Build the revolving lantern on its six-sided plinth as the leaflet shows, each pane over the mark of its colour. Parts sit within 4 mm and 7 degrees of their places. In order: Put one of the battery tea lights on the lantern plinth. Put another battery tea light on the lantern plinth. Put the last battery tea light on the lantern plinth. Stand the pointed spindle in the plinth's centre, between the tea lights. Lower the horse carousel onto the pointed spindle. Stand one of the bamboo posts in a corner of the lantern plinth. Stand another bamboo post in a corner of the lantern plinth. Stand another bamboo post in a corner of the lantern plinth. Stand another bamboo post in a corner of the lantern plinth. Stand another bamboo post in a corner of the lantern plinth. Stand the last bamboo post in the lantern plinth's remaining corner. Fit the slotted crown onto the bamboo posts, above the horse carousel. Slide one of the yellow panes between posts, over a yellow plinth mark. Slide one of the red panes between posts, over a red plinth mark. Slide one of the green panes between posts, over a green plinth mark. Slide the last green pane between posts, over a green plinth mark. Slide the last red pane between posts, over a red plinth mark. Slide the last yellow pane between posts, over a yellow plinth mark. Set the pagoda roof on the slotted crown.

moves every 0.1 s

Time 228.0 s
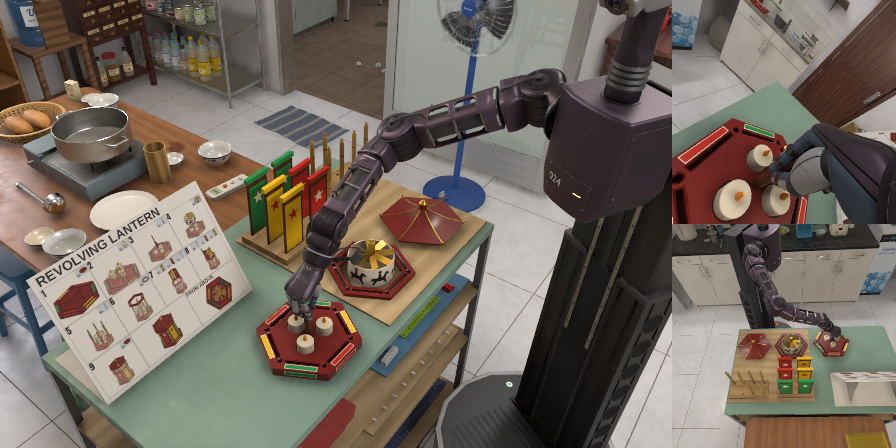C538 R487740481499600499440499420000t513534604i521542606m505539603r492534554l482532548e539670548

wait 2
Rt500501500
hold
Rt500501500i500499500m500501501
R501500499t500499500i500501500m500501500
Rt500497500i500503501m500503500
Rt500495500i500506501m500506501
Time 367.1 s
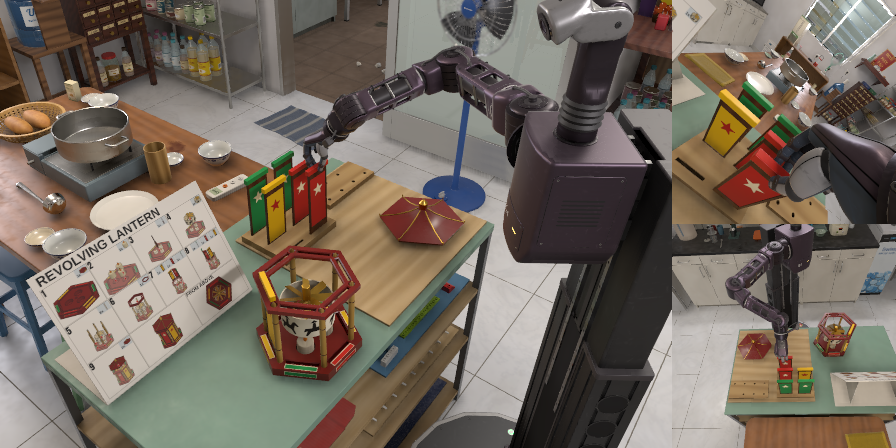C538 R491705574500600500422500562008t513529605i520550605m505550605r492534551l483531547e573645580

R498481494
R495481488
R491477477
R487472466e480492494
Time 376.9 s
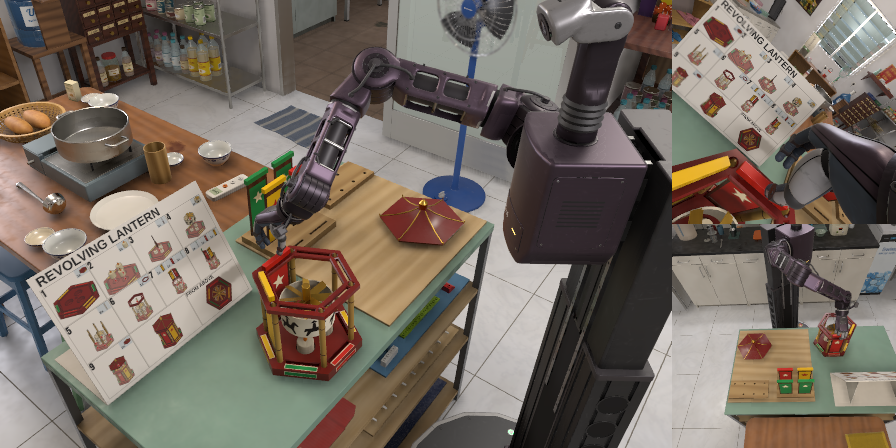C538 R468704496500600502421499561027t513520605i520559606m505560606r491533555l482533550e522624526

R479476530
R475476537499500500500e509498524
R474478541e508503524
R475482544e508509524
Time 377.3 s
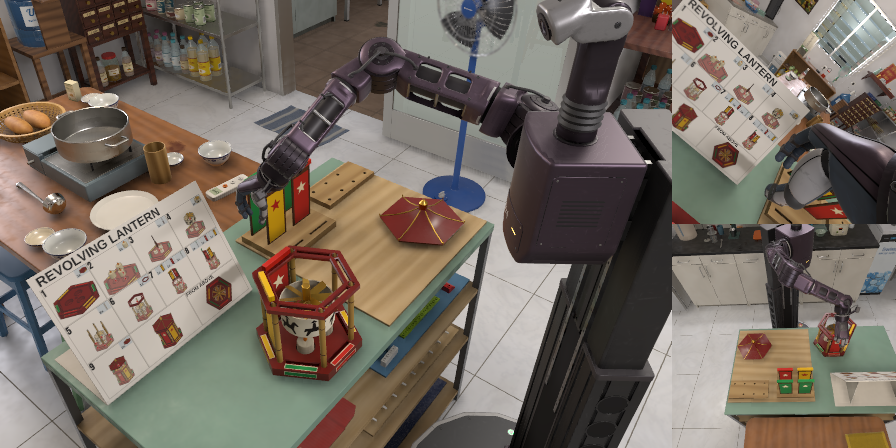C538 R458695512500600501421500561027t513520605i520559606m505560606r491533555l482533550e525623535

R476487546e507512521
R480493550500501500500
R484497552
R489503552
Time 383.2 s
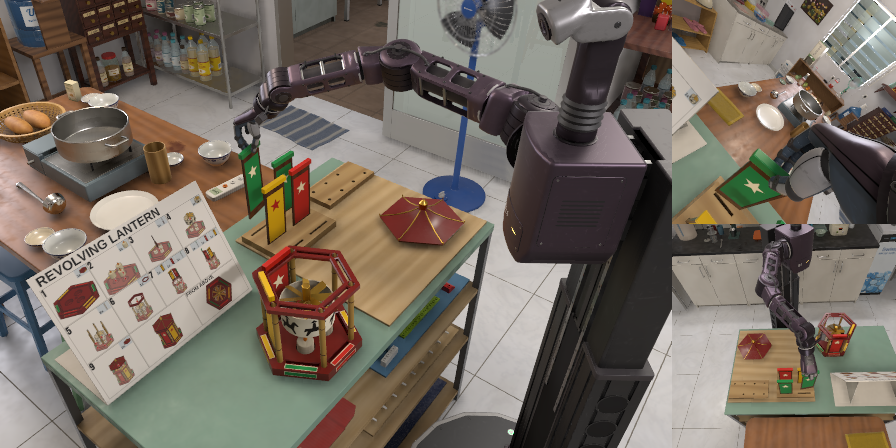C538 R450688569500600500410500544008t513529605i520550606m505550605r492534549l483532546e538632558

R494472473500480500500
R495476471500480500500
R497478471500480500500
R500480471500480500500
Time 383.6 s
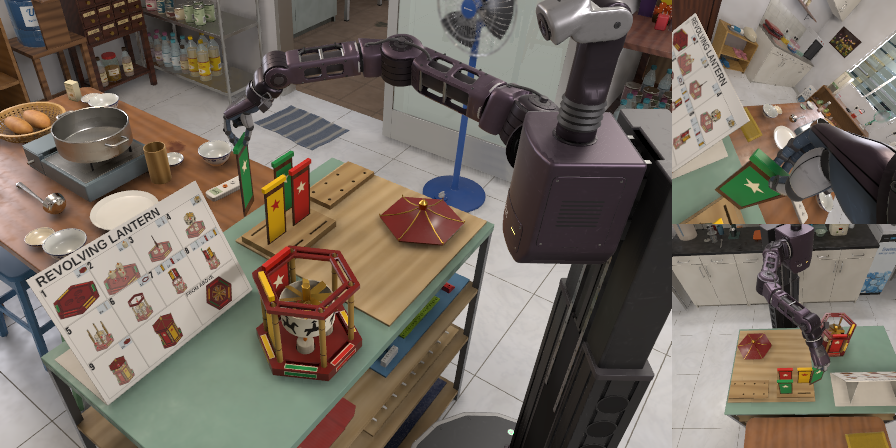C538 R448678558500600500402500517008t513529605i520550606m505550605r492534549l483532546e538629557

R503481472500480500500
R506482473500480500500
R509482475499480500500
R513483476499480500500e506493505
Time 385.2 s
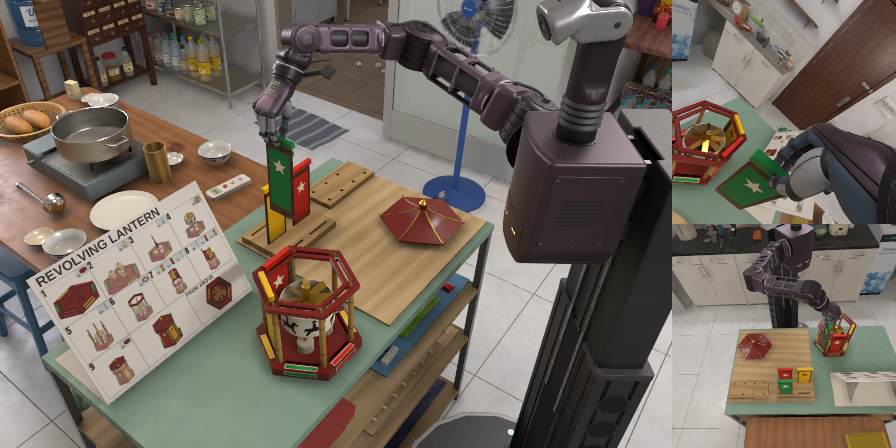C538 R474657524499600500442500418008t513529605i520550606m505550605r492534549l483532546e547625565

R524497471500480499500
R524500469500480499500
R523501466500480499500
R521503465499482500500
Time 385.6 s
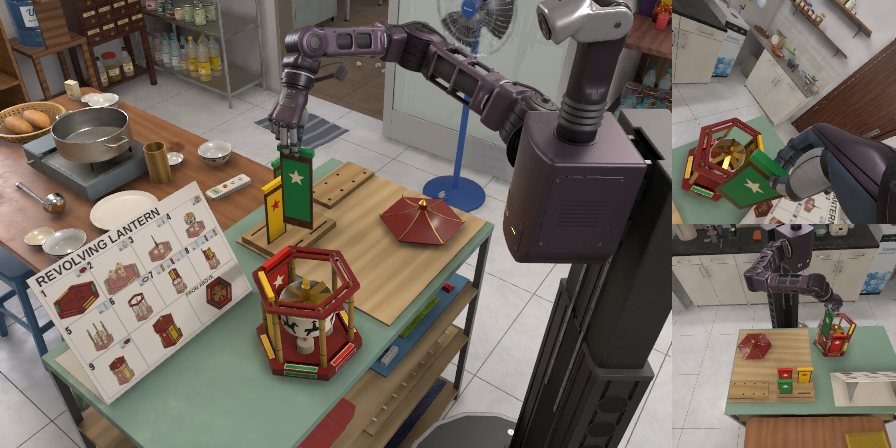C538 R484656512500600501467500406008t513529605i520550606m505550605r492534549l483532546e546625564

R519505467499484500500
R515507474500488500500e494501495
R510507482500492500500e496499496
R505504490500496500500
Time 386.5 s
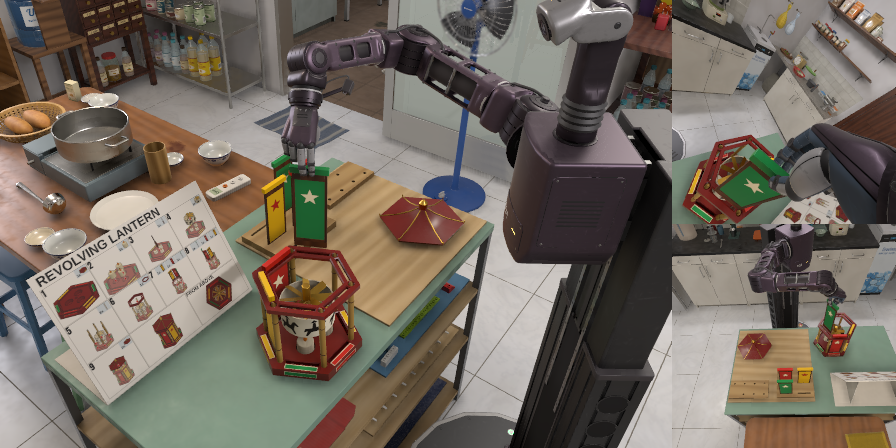C538 R490659501500600500485500401008t513529605i520550606m505550605r492534549l483532546e543626562

R502502499500500499500
R503503499500501498500
R502504499
R500505499
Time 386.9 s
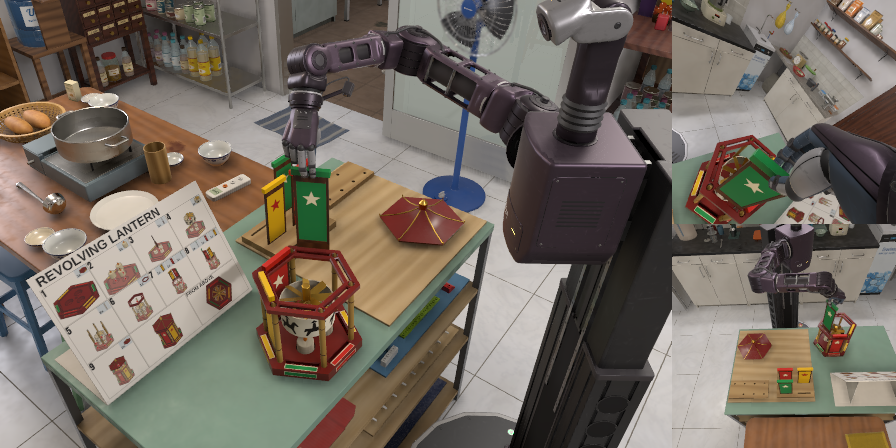C538 R490661501502600500484500401008t513529605i520550606m505550605r492534549l483532546e543626562

R500506499
R501506498
R501505498
R501504499
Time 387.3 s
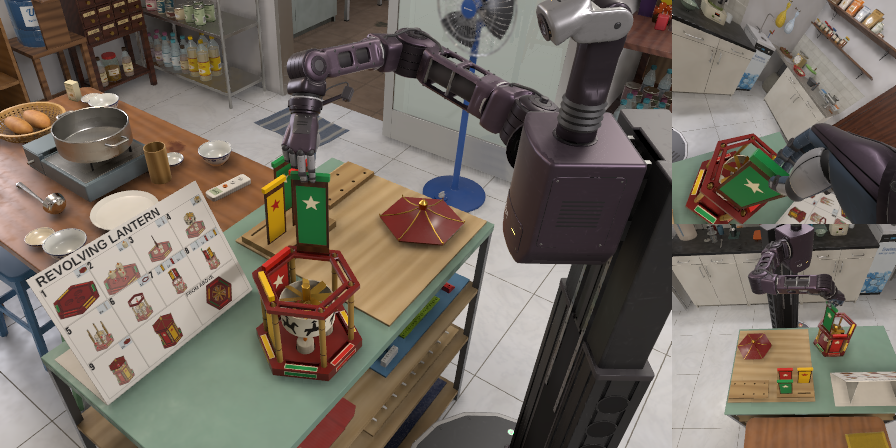C538 R490663501502600500484500401008t513529605i520550606m505550605r492534549l483532546e543628562

R501504499
R501504499
R501504498
R501505498
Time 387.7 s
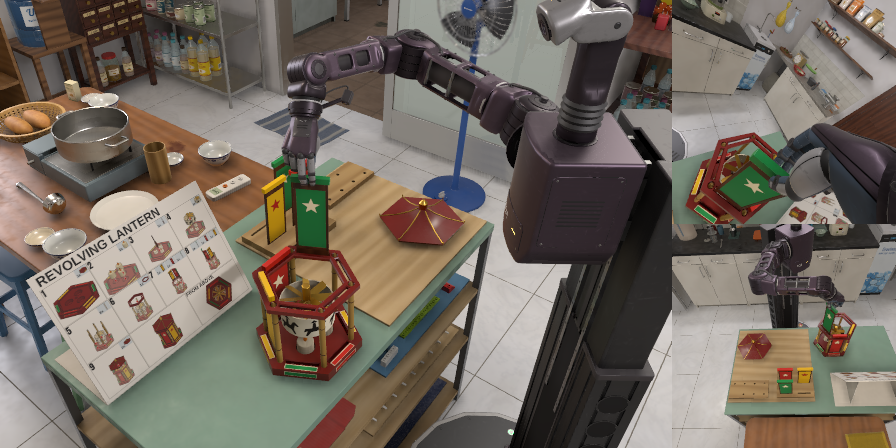C538 R490665501502600500484500401008t513529605i520550606m505550605r492534549l483532546e543628562

R501506499
R501505499
hold
hold
hold
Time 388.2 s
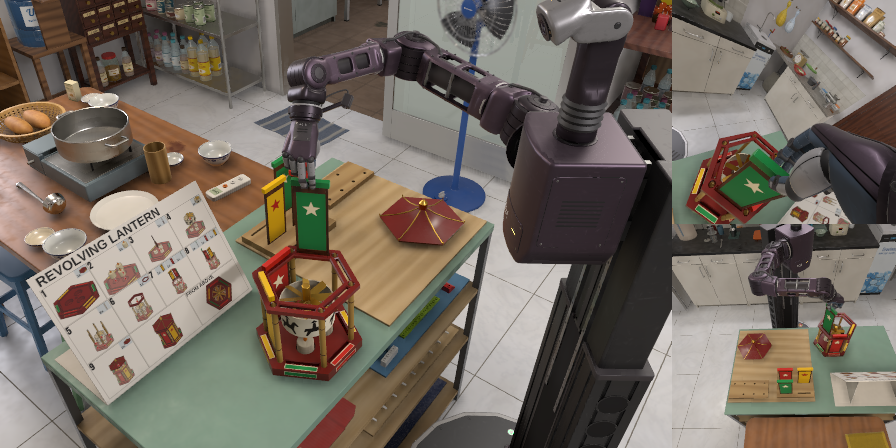C538 R490667501502600500484500401008t513529605i520550606m505550605r492534549l483532546e543629562

R501508499
R501520499
R501533499
R501542499e500515502
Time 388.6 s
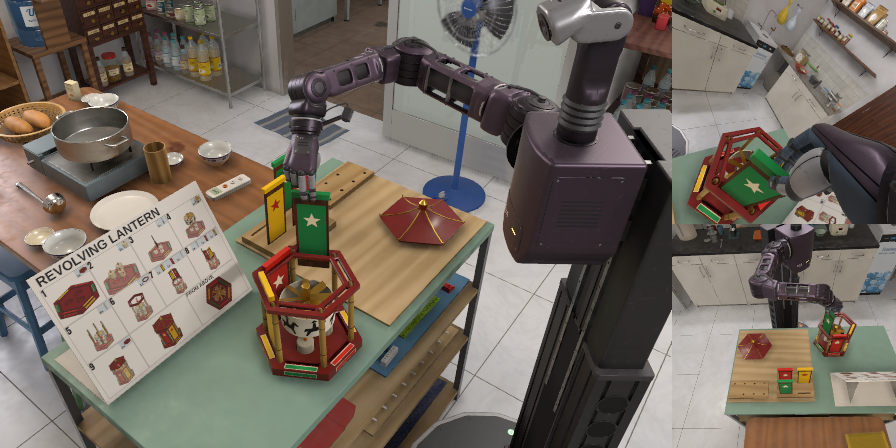C538 R490676501502600500484500401008t513529605i520550606m505550605r492534549l483532546e543633563

R501547500
R501550500500499500500
R501548499
R501544499
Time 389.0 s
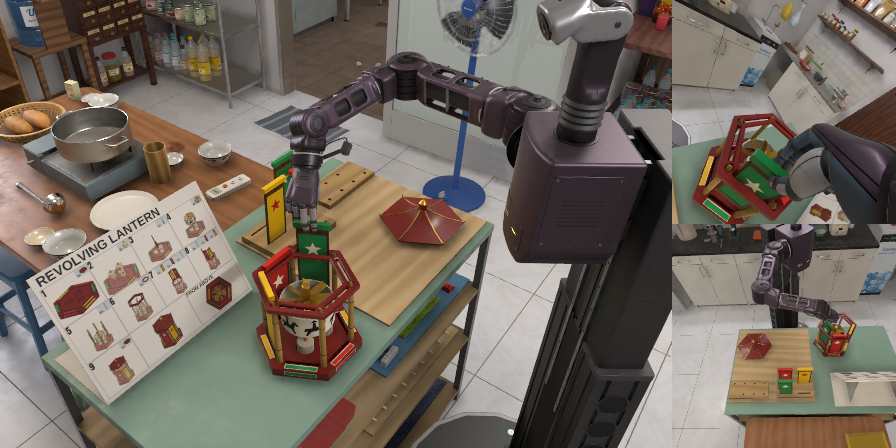C538 R490696501502600500485500401008t513529605i520550606m505550605r492534549l483532546e542641563

R501534499
R501524499
R501512499
hold
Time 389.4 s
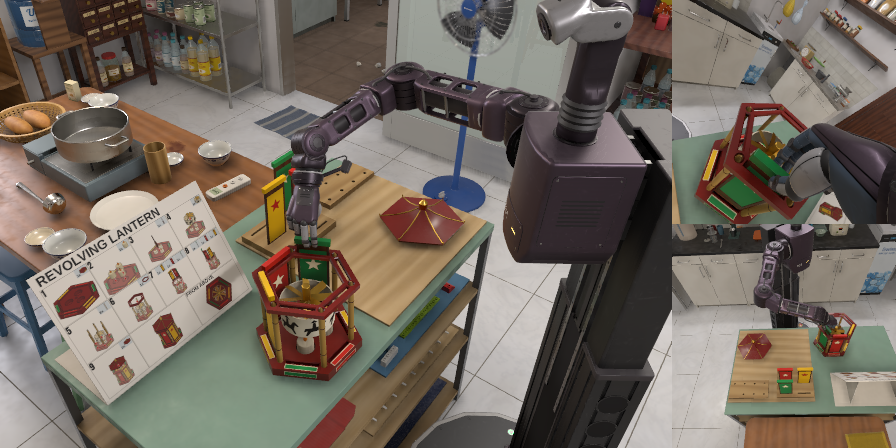C538 R490705501502600500485500401008t513529605i520550606m505550605r492534549l483532546e542647562

hold
R501499499
hold
R500500499
R500501500501499500500
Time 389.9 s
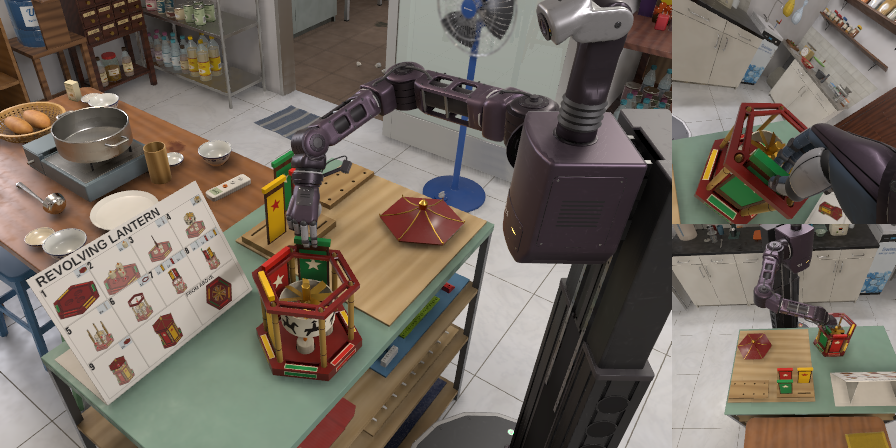C538 R490705501502600500485500401008t513529605i520550606m505550605r492534549l483532546e542647562

R500502499
R501503499
R501503499e500499500
R501504499e500499500
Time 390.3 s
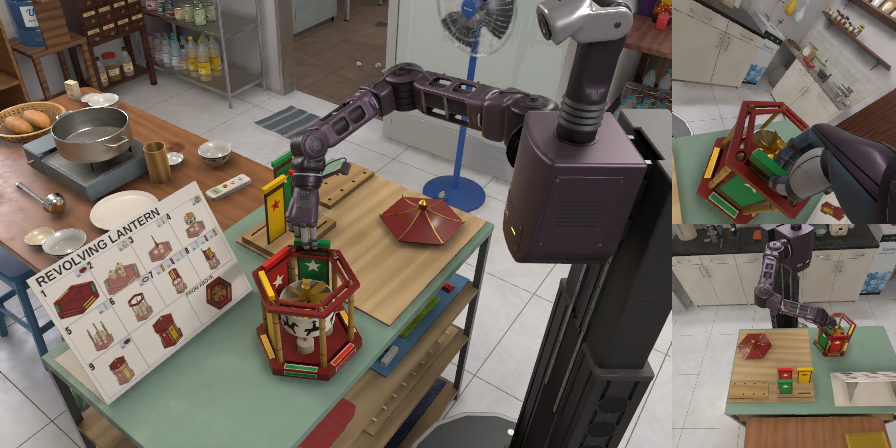C538 R490706501502600501486501401008t513529605i520550606m505550605r492534549l483532546e542647561

R501505499e500500500
R501506499
R501505499
R501505499
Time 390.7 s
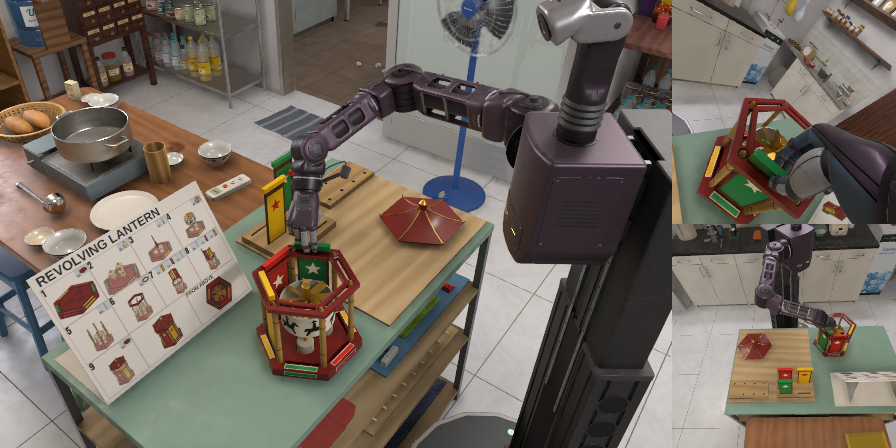C538 R490709501502600501486501401008t513529605i520550606m505550605r492534549l483532546e541647561

R501506499
R501505499
R501503498
hold
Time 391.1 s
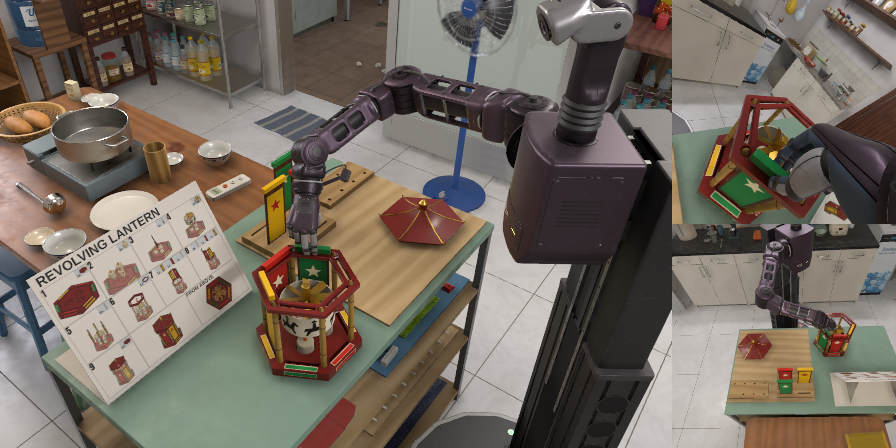C538 R490710501502600501486501401008t513529605i520550606m505550605r492534549l483532546e541648561

R501500499
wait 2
Rt501507498i499497499m500497499
R501499498t500503500i500499500m500499500
Rt500499500i500501500m500501500
R501498499t500497500i500503500m500503500
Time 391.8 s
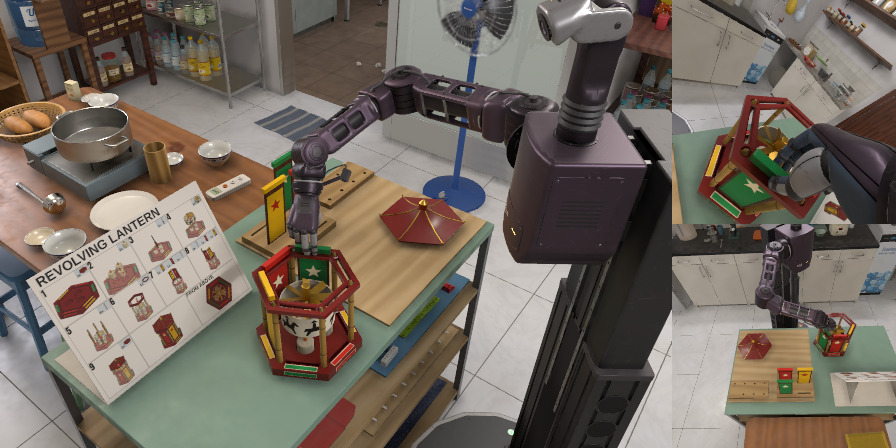C538 R490710501502600501486501401010t513528605i520550606m506550606r492534549l483532546e541648561

R501493499t500495500i500505500m500505500
R501488500t500491500i500509500m500509500r500500502l500500501
R499485506500503500500m500507500r500500503l500500503
R496485514500507500500t500496499i500504499r500500503
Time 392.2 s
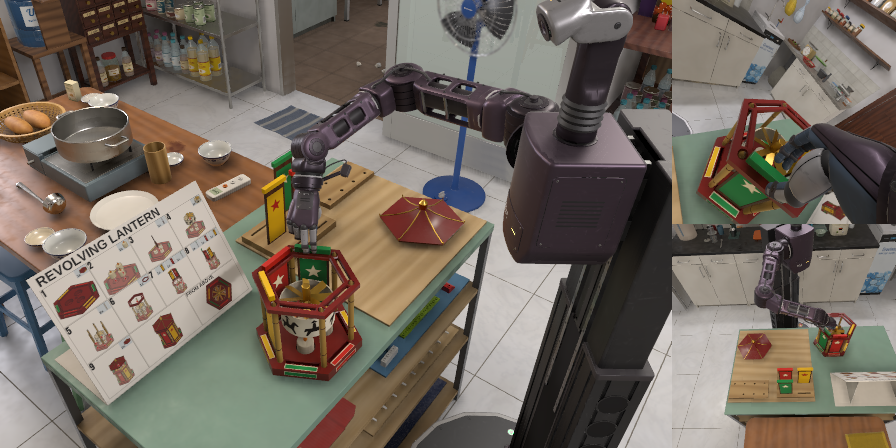C538 R490707502502600501485501401026t513520605i520559606m506559606r492534551l483532547e542647562

R493485525500513500500r500500504l500501502
R491485532500518501500r500500502
R490485535500520501500r500500502
R490486534500520500500l500500501e516488513
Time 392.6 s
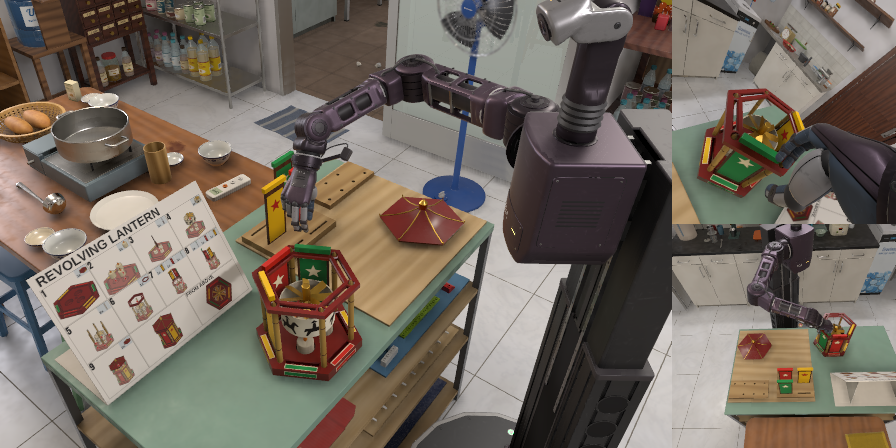C538 R486701514501600500464500407028t513519604i520560605m506560606r492534554l482533549e548644567

R490488532500520500500e515488511
R491489530501521500500e515491509
R492490529501521500500
R492490528500520500500
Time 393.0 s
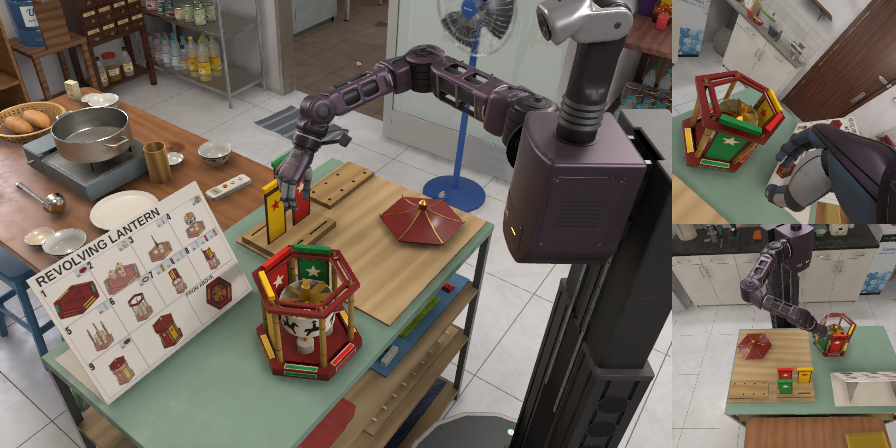C538 R482696527502600500439501421028t513519604i520560605m506560606r492534555l482533550e554640571

R492491528500521501500
R492492527501521501500
R492493527501521500500
R492493527500520500500
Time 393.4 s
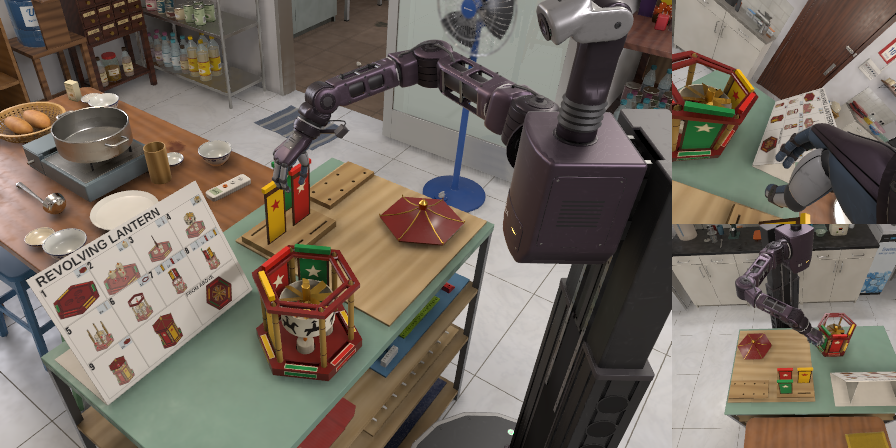C538 R478693538501600499419501442028t513519604i520560605m506560606r492534555l482533550e558639574

R492493527500520500500
R492494526501521501500
R492495526501521501500
R492496526501520500500e503496501
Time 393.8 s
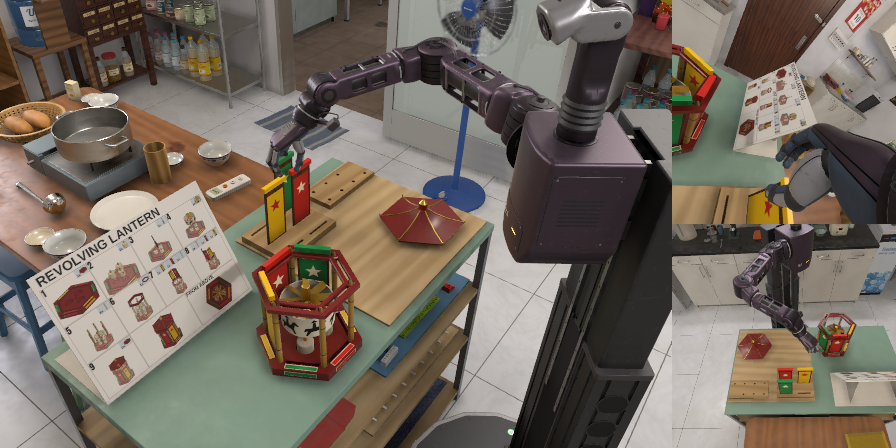C538 R475691550500600499405500468028t513519604i520560605m506560606r492534555l482533550e560638575

R493498527500520500500e500496500
R492499528500521500500e498496499
R493501528501521500500
R493502527501520500500
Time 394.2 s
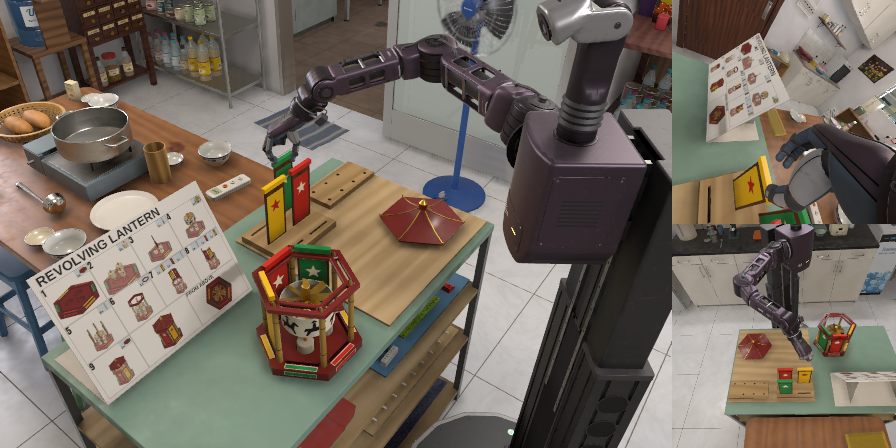C538 R471691561501600499400501496028t513519604i520560605m506560606r492534555l482533550e560636574

R494504528501520500500
R495507529501521500500
R496508530501521501500
R496510531500520501500
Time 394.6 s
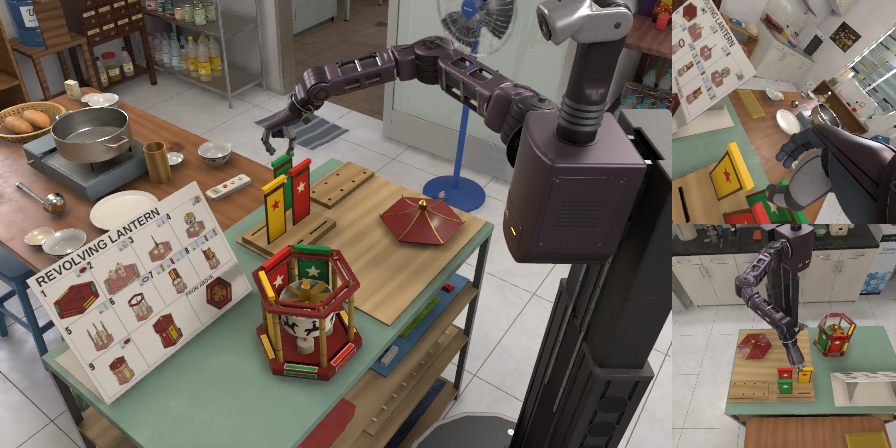C538 R469694573500600500403500524028t513519604i520560605m506560606r492534555l482533550e558637574

R497512533500520500500
R498514533501520500500
R499518532501520500500
R500520528501518500500e487506493
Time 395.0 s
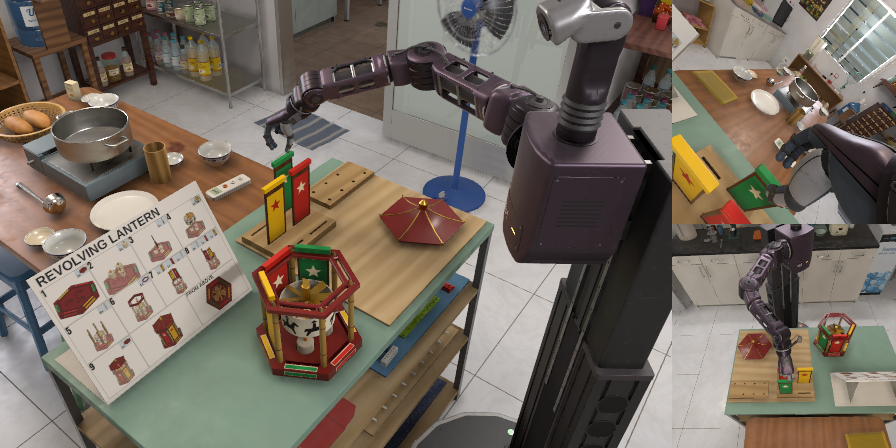C538 R468700587500600499414501550028t513519604i520560605m506560606r492534555l482533550e554640571

R500520518501513500500
R500516509501508501500
R501510503501504500500
hold
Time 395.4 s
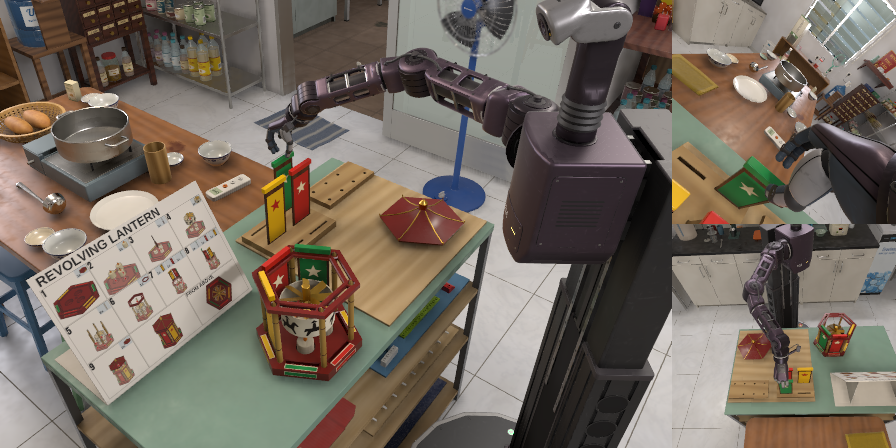C538 R467707593500600500421500562028t513519604i520560605m506560606r492534555l482533550e550642569

hold
hold
R502503498500500501500t500504500i500496500m500494499
R503508498
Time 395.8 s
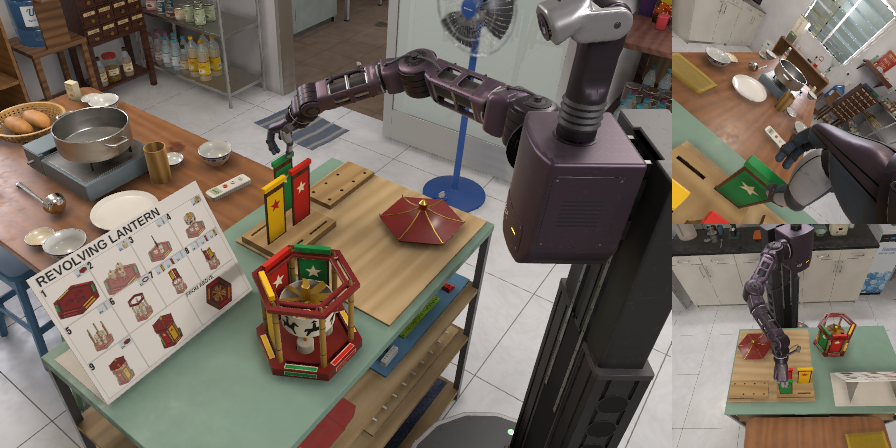C538 R468708593500600500421500562023t513521604i520558605m506557605r492534555l482533550e550642569

R503510499m500495500
R502509499t500503500i500496500m500495500
R500505499t500503500m500495500
R499502500t500503500i500496500m500495500
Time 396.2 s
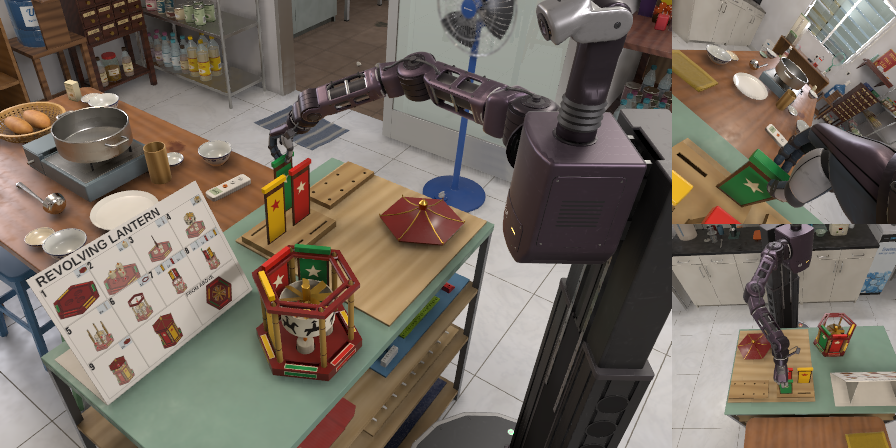C538 R468711593500600500421500562014t513525604i520553605m506550605r492534555l482533550e550644569

R499500500500501500500t500503500i500496500m500495500
R500499500t500504500i500496500m500495500
R500499500t500499500i500496500m499500500
Ri500496500
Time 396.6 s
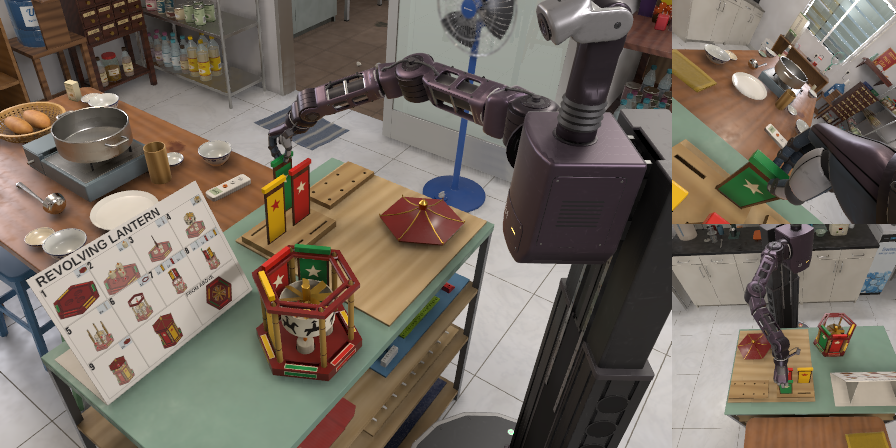C538 R467711593500600500422500563011t513525605i520548605m505548606r492534555l482533550e549645568

Ri500496500
Ri500495500
Rt500505499i499499499m500498499
Rt500510498i499499499m500496498r500500498l500500498
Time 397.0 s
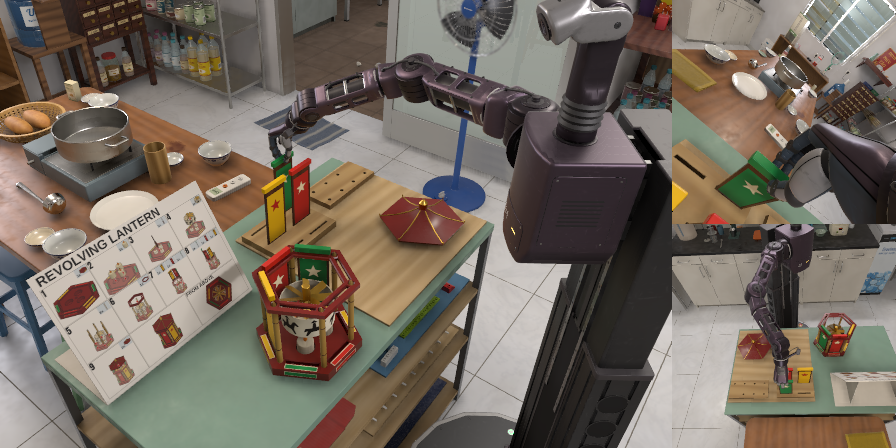C538 R467711593500600500422500563010t513525604i520547605m505548605r492534555l482533550e549645568

Rl501500498
Ri499497499r500500498l501499500
Rt501506498i499496498l501499500
Rm500496498
Rl501499500
Rm500497499
Rt501507498
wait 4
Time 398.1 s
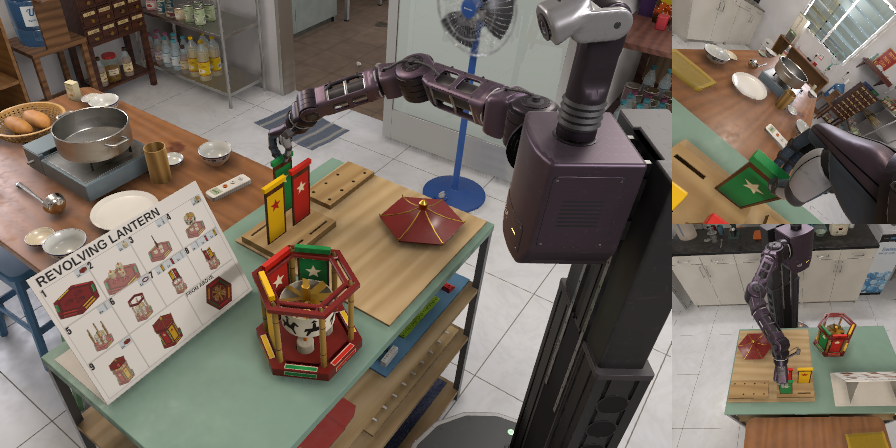C538 R467711593500600500422500563008t513526604i520547605m505547605r492534553l483531549e549645568

R501494499
R501489499
R501486499
R501485499
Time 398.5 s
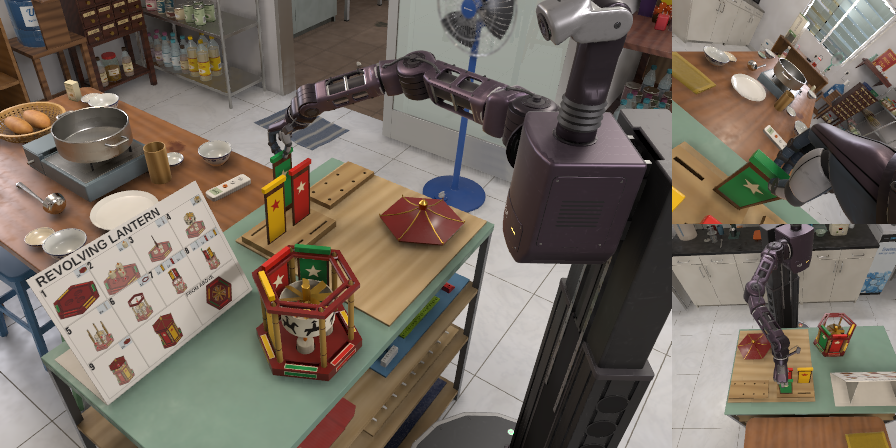C538 R467707593500600500422500562008t513526604i520547605m505547605r492534553l483531549e550643569

R501483499
R501478498500499500500
R501467497500496500500
R501456497500491500500
